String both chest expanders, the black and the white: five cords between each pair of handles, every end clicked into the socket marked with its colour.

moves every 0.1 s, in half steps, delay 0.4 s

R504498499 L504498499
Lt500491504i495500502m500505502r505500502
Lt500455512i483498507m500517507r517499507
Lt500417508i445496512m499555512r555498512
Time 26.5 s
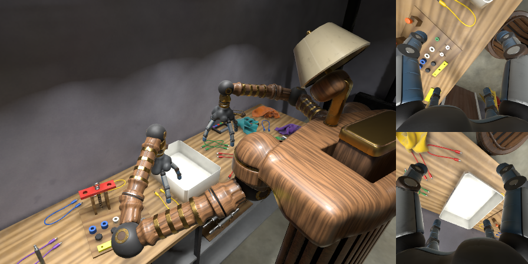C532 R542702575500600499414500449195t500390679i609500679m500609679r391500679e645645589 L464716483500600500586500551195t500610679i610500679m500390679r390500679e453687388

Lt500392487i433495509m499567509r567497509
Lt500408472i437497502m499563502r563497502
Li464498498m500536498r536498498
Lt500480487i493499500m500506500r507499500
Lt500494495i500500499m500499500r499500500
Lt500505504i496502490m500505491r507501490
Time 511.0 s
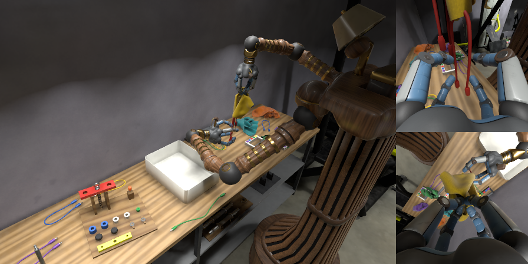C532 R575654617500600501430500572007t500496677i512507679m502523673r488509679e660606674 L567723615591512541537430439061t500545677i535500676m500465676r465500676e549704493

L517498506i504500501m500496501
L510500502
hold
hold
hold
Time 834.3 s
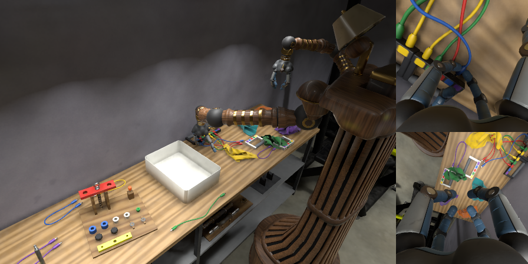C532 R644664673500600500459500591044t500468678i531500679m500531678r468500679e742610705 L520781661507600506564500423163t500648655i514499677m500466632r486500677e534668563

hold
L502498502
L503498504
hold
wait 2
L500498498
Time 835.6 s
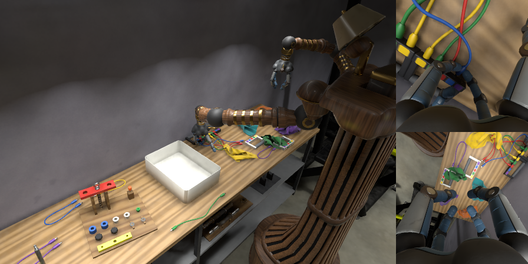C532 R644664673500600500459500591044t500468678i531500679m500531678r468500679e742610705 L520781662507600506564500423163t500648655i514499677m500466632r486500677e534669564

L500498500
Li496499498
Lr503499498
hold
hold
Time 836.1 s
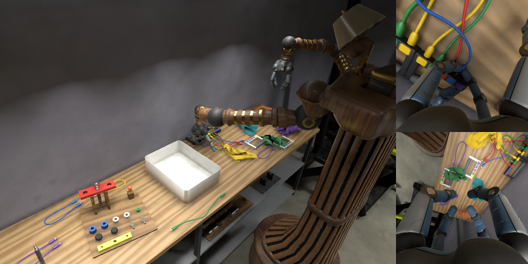C532 R644664673500600500459500591044t500468678i531500679m500531678r468500679e742610705 L519781663507600506564500423163t500648655i512500676m500466632r489501676e534669565

hold
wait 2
L502498498503498506500
L505498495504496512500
L507498493504498514500
L509500493506500511500r503500498
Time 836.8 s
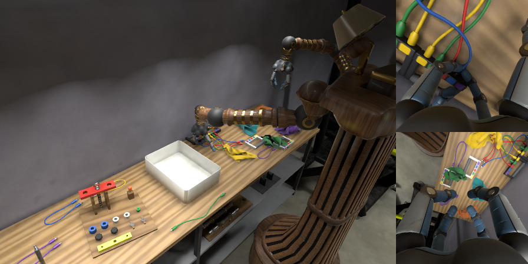C532 R644664673500600500459500591044t500468678i531500679m500531678r468500679e742610705 L519781663507600506564500423163t500648655i512500676m500466632r489501675e534669565

L509502493503500510500r505500497
L509502493499498508500i498501499r506501497
L509502495497498507500e504494516
L507504495e505496518
L505504495498500500500r505501498e504502516
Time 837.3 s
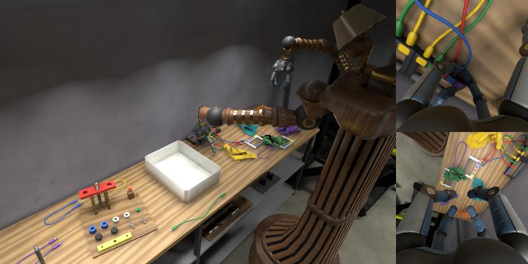C532 R644664673500600500459500591044t500468678i531500679m500531678r468500679e742610705 L520781662498600509565508424163t500648655i511499675m500466632r490499675e533666561

Le505508509
hold
hold
hold
hold
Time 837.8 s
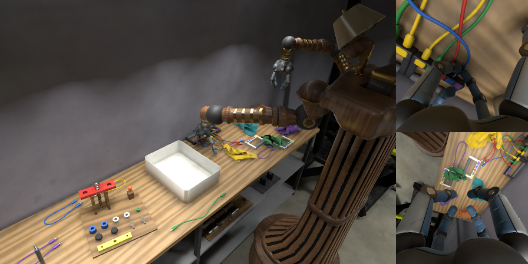C532 R644664673500600500459500591044t500468678i531500679m500531678r468500679e742610705 L521781661493599508565511425163t500648655i511498676m500466632r491499675e532664562

hold
L502502500
L500502500
L498500502
L496500503
hold
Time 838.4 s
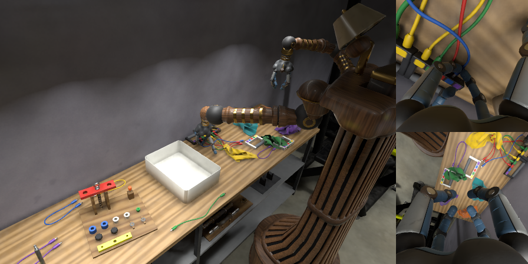C532 R644664673500600500459500591044t500468678i531500679m500531678r468500679e742610706 L521781661493599508565511425163t500648655i512498676m500466632r491498675e532664562

hold
hold
hold
hold
hold
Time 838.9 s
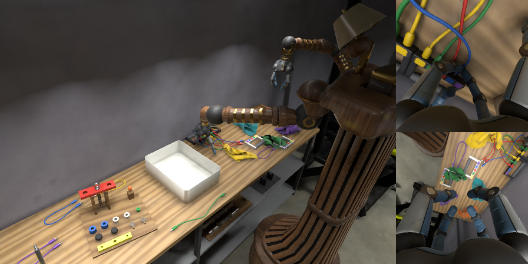C532 R644664673500600500459500591044t500468678i531500679m500531678r468500679e742610706 L520781662493599508565510425163t500648655i512500676m500466632r491500675e533664562

hold
L500500500498500498500
L500500500495500497500
L498500502493500497500
L498502502495500497500
L500502500497500496500
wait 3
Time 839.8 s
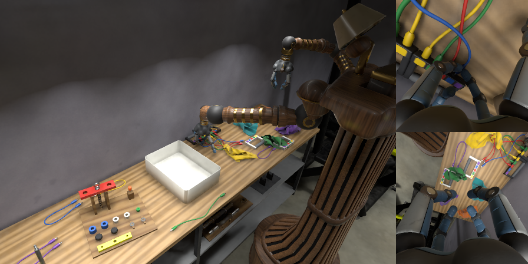C532 R644664673500600500459500591044t500468678i531500679m500531678r468500679e742610706 L520781662495600505565507424163t500648655i512500676m500466632r491500675e533665564

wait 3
L500500500498500500500
L498500502
L496500503498500498500
L498500502
hold
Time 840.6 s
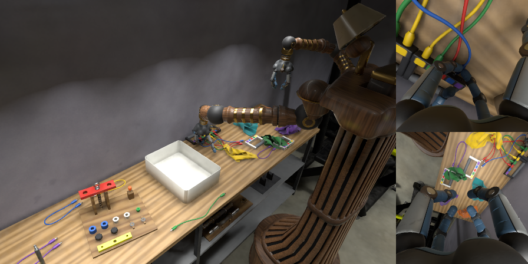C532 R644664673500600500459500591044t500468678i531500679m500531678r468500679e742610706 L520781662497600504565505424163t500648655i512500676m500466632r491500675e534665565

hold
hold
hold
hold
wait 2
L500498498
